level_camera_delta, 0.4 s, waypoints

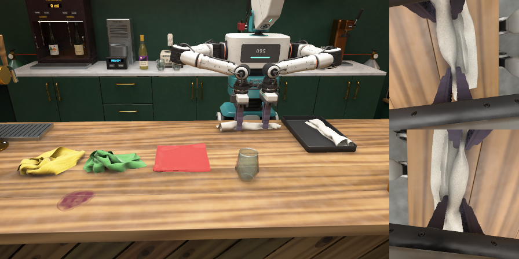R 209 529 1236, 0 100 0, 3 0 -100, 30. L 335 524 1243, 0 100 0, -4 0 100, 10. Base. Camera 1463, 0 40 91, 100 -1 0

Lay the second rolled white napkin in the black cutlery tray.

R500501500500500500488 L500500500500500500498 B500500500
